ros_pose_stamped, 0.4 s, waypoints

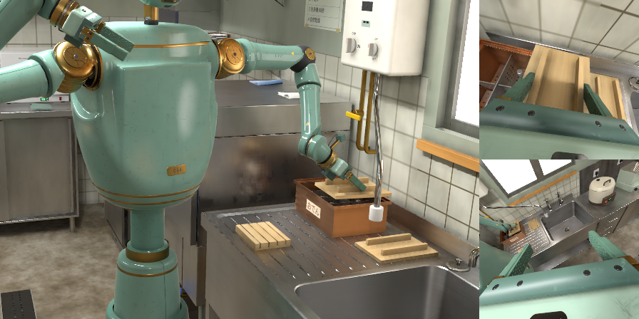R 313 -254 1518, 51 70 -51, 79 -61 -4, 110. L 219 643 1052, 25 73 -63, 94 -33 -1, 92. Base. Camera 1472 -931 1656, -73 63 -26, 64 76 4
right_pose: {position: {x: 0.3130, y: -0.2542, z: 1.5180}, orientation: {x: -0.783, y: -0.375, z: -0.437, w: 0.237}}
right_gripper: {position: 0.1100}
left_pose: {position: {x: 0.2193, y: 0.6432, z: 1.0519}, orientation: {x: -0.737, y: -0.523, z: -0.347, w: 0.250}}
left_gripper: {position: 0.0916}
base: {forward: 0.0000, left: 0.0000, turn_left: 0.000}

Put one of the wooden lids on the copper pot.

right_pose: {position: {x: 0.3132, y: -0.2543, z: 1.5179}, orientation: {x: -0.783, y: -0.375, z: -0.437, w: 0.237}}
left_pose: {position: {x: 0.1886, y: 0.6477, z: 1.0512}, orientation: {x: -0.740, y: -0.522, z: -0.341, w: 0.251}}
left_gripper: {position: 0.0816}
